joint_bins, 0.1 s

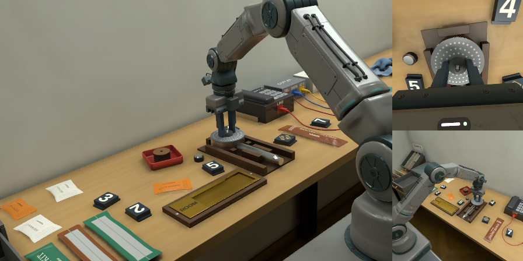R joints 14 48 -1 75 0 57 -14, 665 -153 59, 0 -1 -100, 0 -100 1, 33. Torso joints 481. Camera -254 667 571, 74 -56 -38, -63 -77 -8

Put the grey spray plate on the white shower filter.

128 128 128 128 128 128 128 111 128
